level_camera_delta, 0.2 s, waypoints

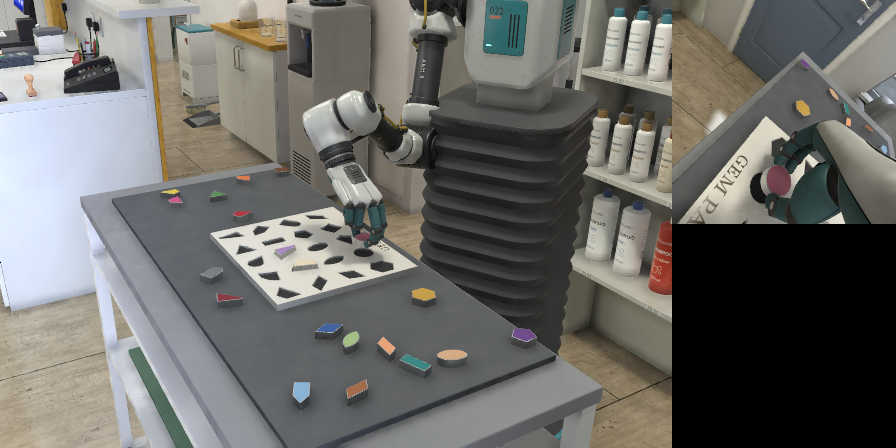R 52 566 1207, 0 100 0, 58 0 -81, 29, tips 15 24 124, 24 69 125, 6 68 125, -10 43 56, -22 42 51. Base. Camera 1426, 0 41 91, 100 0 0

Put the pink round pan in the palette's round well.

R501505503500500500486t501512497i499495499m500493498r500500500l501500501 B500500500
